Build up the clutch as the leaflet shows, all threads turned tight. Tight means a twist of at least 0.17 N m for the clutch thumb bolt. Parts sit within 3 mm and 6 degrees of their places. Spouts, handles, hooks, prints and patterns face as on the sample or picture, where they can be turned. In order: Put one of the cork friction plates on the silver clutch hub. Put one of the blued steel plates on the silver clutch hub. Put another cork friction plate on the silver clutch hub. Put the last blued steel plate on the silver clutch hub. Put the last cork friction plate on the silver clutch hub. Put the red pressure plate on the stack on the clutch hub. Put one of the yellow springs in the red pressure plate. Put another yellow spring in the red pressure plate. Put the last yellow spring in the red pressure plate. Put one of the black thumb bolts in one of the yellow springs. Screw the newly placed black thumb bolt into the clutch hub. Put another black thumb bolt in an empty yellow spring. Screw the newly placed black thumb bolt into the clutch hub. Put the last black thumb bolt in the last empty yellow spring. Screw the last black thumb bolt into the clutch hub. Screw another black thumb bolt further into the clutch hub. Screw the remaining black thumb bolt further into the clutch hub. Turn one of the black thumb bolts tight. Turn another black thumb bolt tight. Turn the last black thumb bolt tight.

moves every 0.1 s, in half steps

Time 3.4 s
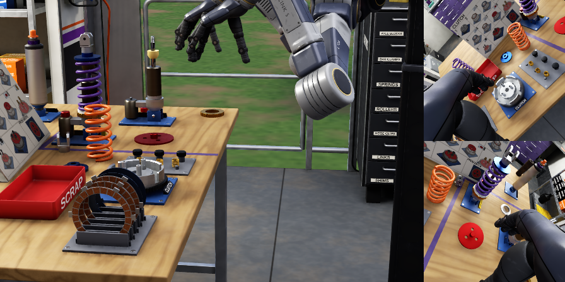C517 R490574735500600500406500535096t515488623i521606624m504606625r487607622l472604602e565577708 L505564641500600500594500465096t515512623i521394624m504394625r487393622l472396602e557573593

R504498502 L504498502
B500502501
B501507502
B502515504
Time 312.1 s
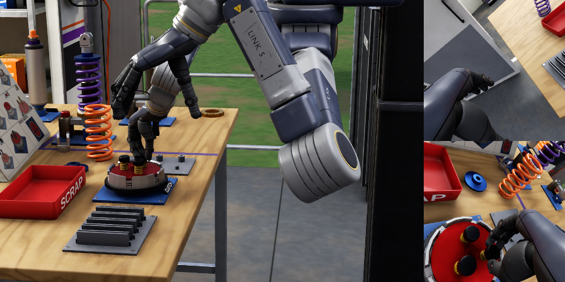C517 R458624650499600499453500588014t507533623i524561624m505563624r490540559l479540553e493543697 L479564520500600500599500486096t515512623i521394624m504394625r487393622l472396602e539574484

R503498503500590500500t513527490i498490497m501487495l500501498
R502496501500578500500
R502496501501560498500t516526489i497489496m500488495r500501498l500501499e489524474
R502498501500532500500
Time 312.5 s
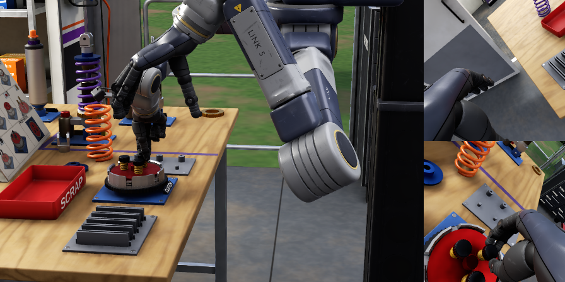C517 R459624650500600500503500600012t506534622i524562625m506561624r490541557l478541552e490551690 L480564520500600500599500486096t515512623i521394624m504394625r487393622l472396602e539574484

Rt517525490i497487495r499501499l500501499
R497496501500502500500t518525490i497486495r499502499
hold
Rt519525489i496485494m500491496
R502500501500500500500
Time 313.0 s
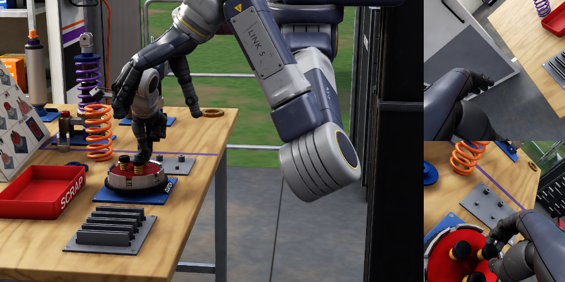C517 R459624650500600500505500600012t507535622i525562625m506561623r490543556l478542551e489552689 L480564520500600500599500486096t515512623i521394624m504394625r487393622l472396602e539574484

Rt520525489
hold
Ri497482493m500497499
hold
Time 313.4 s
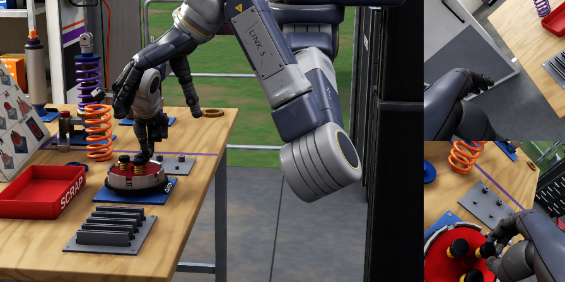C517 R460625650501600501505499600010t511535622i523564625m506556622r490543556l478542551e489552689 L480564520500600500599500486096t515512623i521394624m504394625r487393622l472396602e539574484

hold
R490498503t511519493i498486495m500499500
R488496502498498504500t505506499i499495499
R488496502t500499500i500501500m500501500
R488496502498498504500t501498500i500502500m500502500
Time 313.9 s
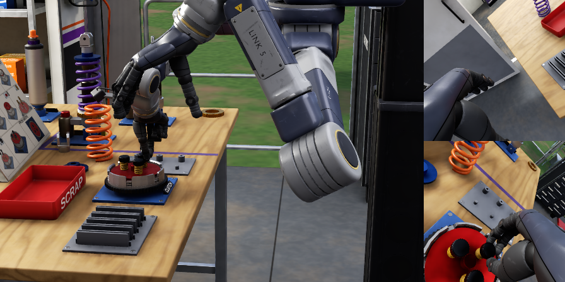C517 R460624650501600500505500600012t510534623i523566625m505556622r490543556l478542551e489552689 L480564520500600500599500486096t515512623i521394624m504394625r487393622l472396602e539574484

Rt501497500i500503500m500504500
R490498503499496502500t502496500i500504500m500504500
R493498501499494502500t504490501i500507500m501511501r500498504l500498504
R496494500t505488501i500504500m501513502l500499503
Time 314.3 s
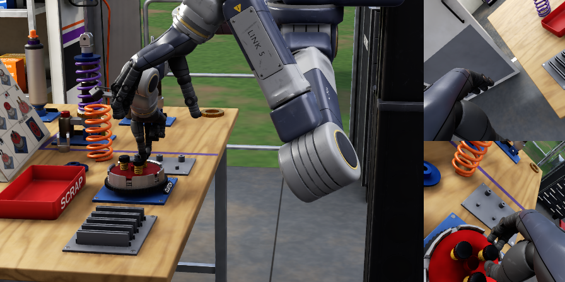C517 R458624650500600500503500600028t512526623i523572625m506566623r490542558l478541553e489551689 L479564520500600500599500486096t515512623i521394624m504394625r487393622l472396602e539574484

R500488500499494502500t505491501m502513502r500498507l501498506e499486502
R503480499500492500500t502497501m501505502r500500504l501500503e497472501
R503476493500486500500t501498501m500500501r500500504l500500503e493460495
R501476487500480500500l500500502e494464493
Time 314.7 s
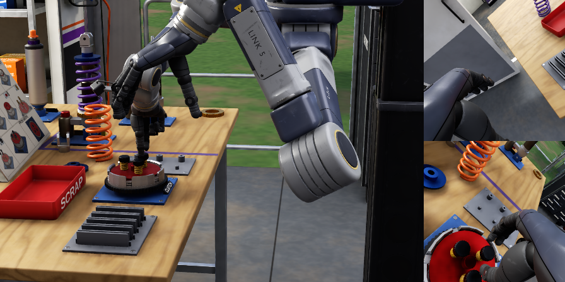C517 R458620649500600500495500600037t515520624i523572625m507573625r490541563l478540557e489546689 L480564520500600500599500486096t515512623i521394624m504394625r487393622l472396602e539575485

R499482480500474500500t500501500r500500502e496480494
R499490476500468500500r500500502e495484491
R498496473500464500500l501500501
R497494475500464500500r500499501
